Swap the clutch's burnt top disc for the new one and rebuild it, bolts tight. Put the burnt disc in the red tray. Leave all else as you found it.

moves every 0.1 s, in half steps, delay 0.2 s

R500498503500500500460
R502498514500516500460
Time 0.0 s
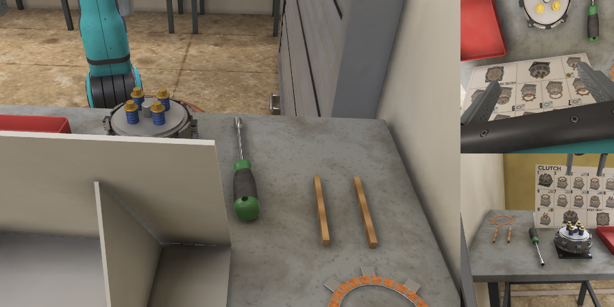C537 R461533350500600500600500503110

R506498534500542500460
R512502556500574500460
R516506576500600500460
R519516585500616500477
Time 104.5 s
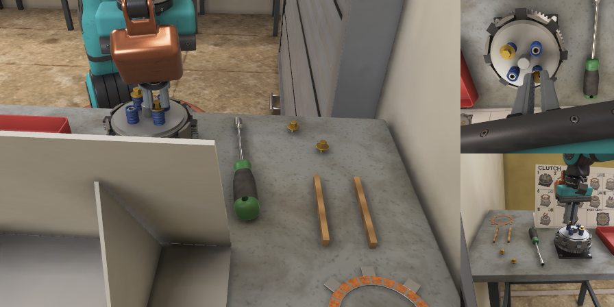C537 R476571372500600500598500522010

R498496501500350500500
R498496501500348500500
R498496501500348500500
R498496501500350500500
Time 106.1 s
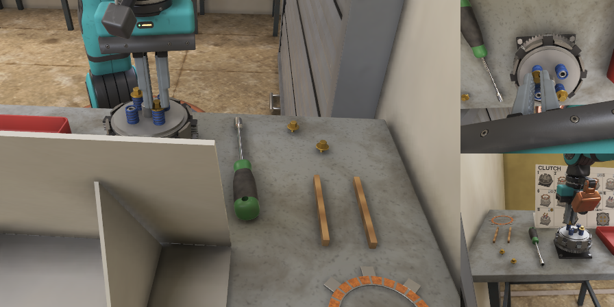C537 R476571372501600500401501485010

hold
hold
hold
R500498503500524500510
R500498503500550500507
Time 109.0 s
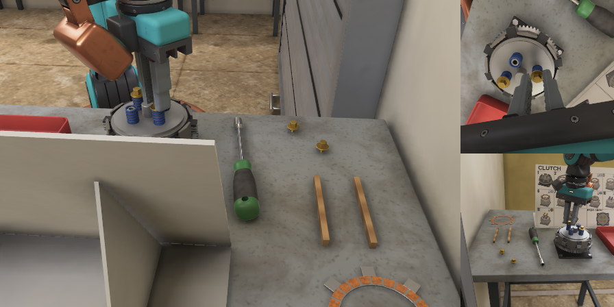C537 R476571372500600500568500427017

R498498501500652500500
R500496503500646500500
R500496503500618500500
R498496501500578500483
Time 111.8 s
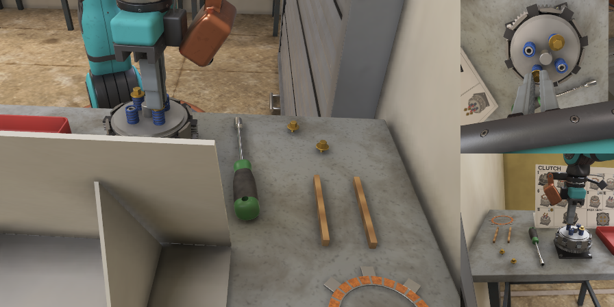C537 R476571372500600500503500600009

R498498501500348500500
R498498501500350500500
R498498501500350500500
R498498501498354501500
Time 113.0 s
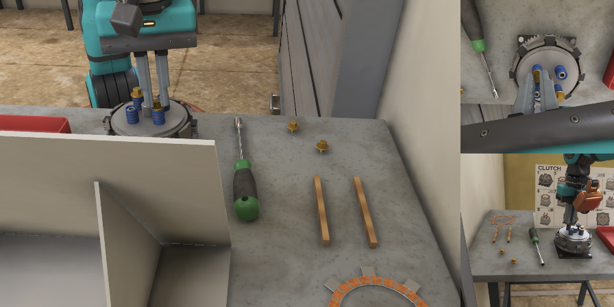C537 R476570372500600500402500479009

R498498501500522500510
R498498501500550500508
R498498501500588500500
R500498503500616500500
R500498503500636500500
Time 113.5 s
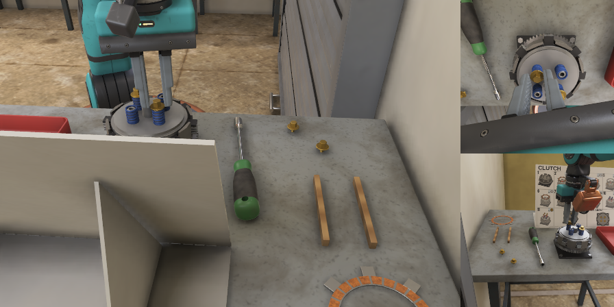C537 R476571372500600500401500488018

R500498503500644500500
R498498501500648500500
R498498501500650500500
R498498501499650498500
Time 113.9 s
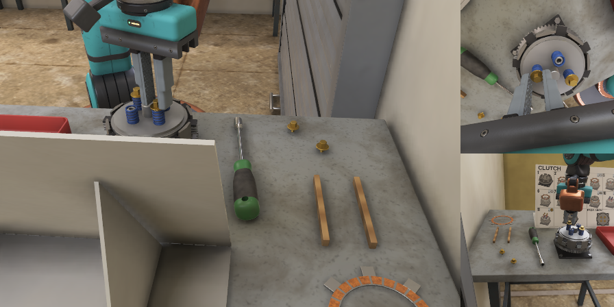C537 R476571372500600500415500553017

R498496501499650498500
R498496501500650500500
R498496501500652500500
R498498501500652500500
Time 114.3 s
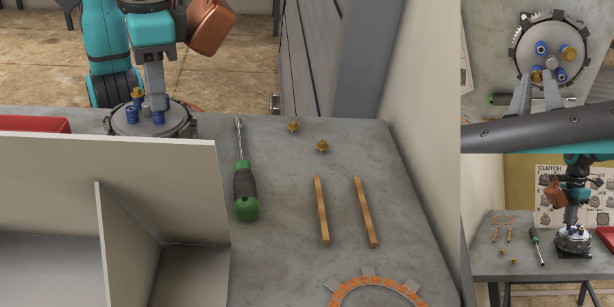C537 R476571372500600500480500598017

R500498503500650500500
R500498503500650500500
R500498503500650500500
R498498501498650501500
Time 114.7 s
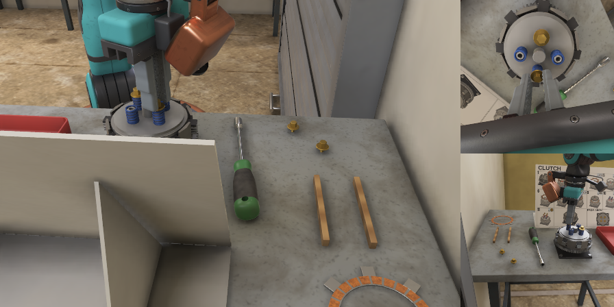C537 R476571372500600500550500587017

R498498501498650501500
R498498501498650501500
R500498503500650500500
R500498503500650500500
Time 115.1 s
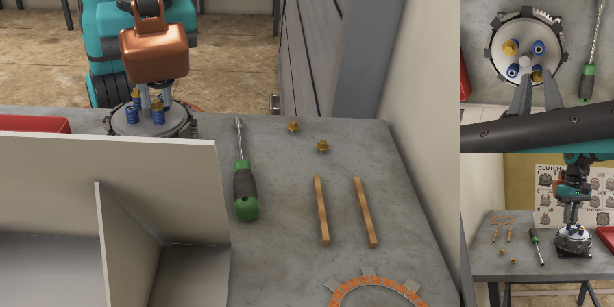C537 R476571372500600500599500513017

R498496501500650500500
R498496501500650500500
R498496501500650500500
R498498501500652500500
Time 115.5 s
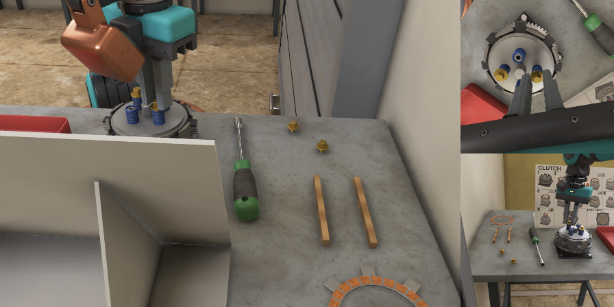C537 R477571372500600500577500436017

R498498501500646500500
R498498501500616500500
R500498503500578500483
R500498503500522500500
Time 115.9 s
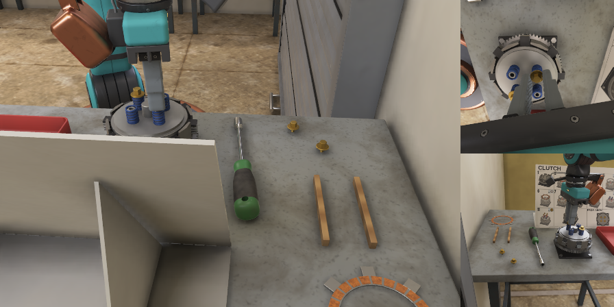C537 R476571372500600500506500400017

R500498503500472500500
R498498501500422500500
R498498501500386500500
R498498501500364500500
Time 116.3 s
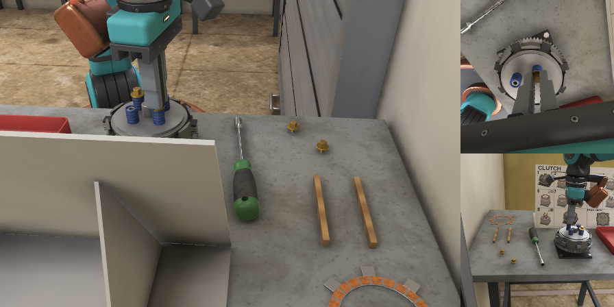C537 R476571372500600500481500402009

R498498501500356500500
R498498501500352500500
R498498501500350500500
R498498501499350498500
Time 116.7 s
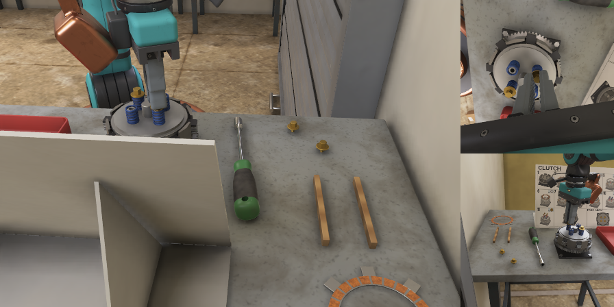C537 R476571372500600500545500411009

R498498501499350498500
R498498501499350498500
R498498501499350498500
R498498501499350498500
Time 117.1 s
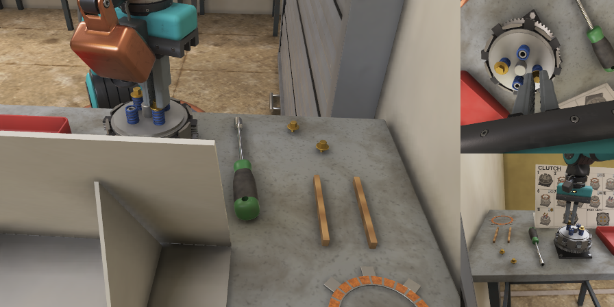C537 R476571372500600500596500471009

R498498501500350500500
R498498501500350500500
R498498501500350500500
R498498501500348500500
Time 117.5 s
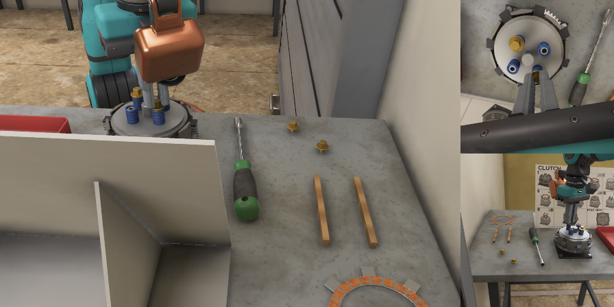C537 R476570372500600500586500550009

R498498501500348500500
R498498501500350500500
R500498503500350500500
R500498503500350500500
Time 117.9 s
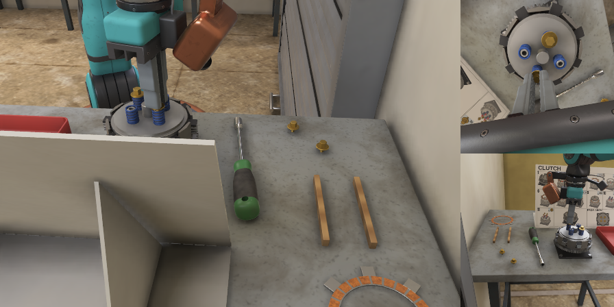C537 R476570372500600500522500598009

R500498503500350500500
R500498503500350500500
R500498503500350500500
R500498503500350500500
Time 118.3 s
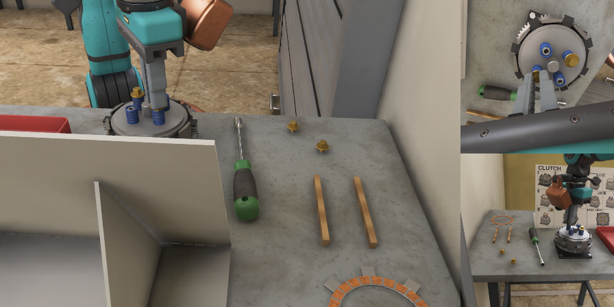C537 R476570372500600500444500583009

R500498503500354500500
R500498503500382500500
R500498503500418500500
R500498503500454500500
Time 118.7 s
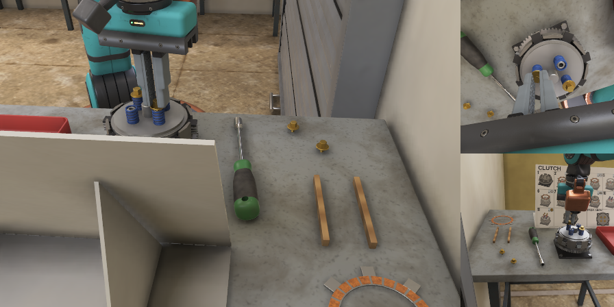C537 R476570372500600500403500525009

hold
hold
hold
hold
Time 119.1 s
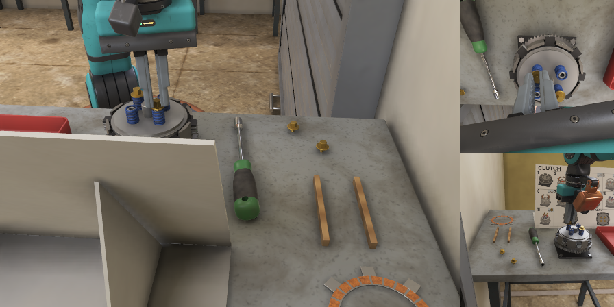C537 R476570372500600500402500480009

hold
R500498503500524500510
R500498503500550500508
R500498503500588500500
R498498501500618500500
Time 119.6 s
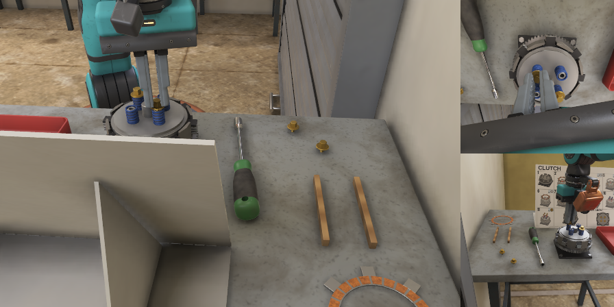C537 R476570372500600500402500481010

R498498501500638500500
R498498501500646500500
R498496501500648500500
R498496501500650500500
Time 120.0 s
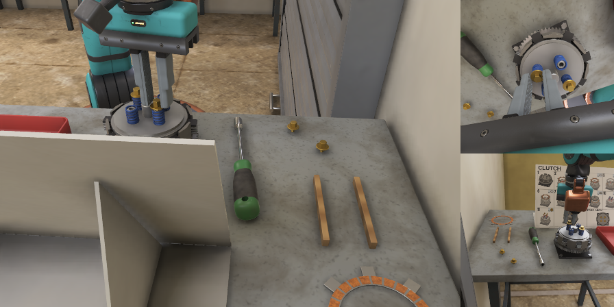C537 R477570372500600500406500535017

R498496501499650498500
R498498501499650498500
R497498503499650498500
R497498503499650498500
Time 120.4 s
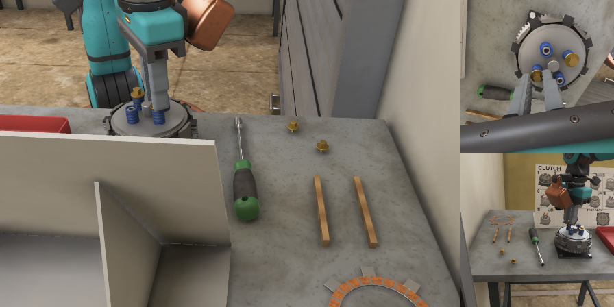C537 R477570372499600500461500592017

R498498501500650500500
R500498503500650500500
R500498503500650500500
R500498503499650498500
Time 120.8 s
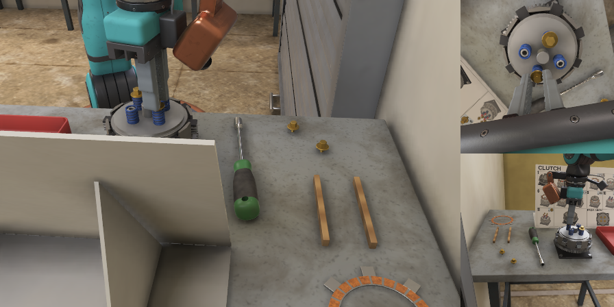C537 R476570372500600500541500591017

R498496501499650498500
R498496501499652498500
R498498501500652500500
R498498501500650500500
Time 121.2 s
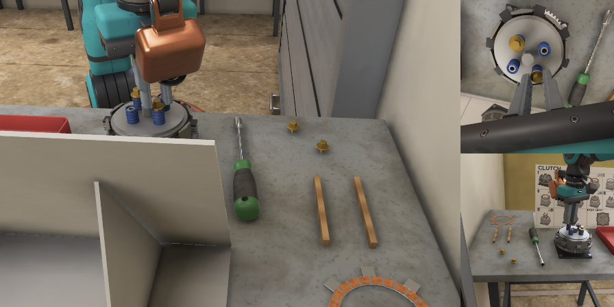C537 R476570372500600500594500533017

R498498501500650500500
R500498503500650500500
R500498503500650500500
R500498503500650500500
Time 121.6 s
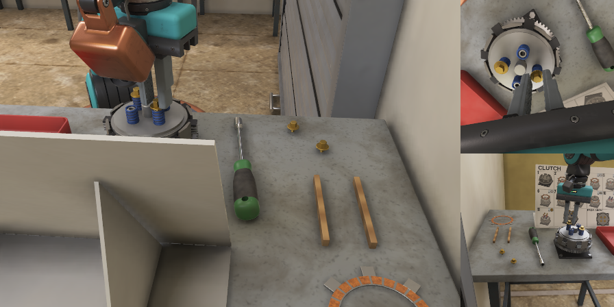C537 R476570372500600500588500453017

R498498501500650500500
R498496501500646500500
R498496501500616500500
R498498501500578500483
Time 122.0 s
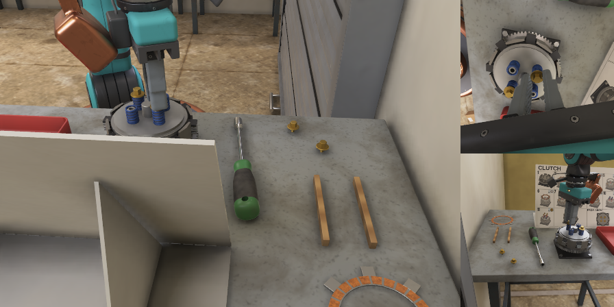C537 R476570372500600500526500403017

R498498501500522500500
R498498501500472500500
R498498501500422500500
R498498501500386500500
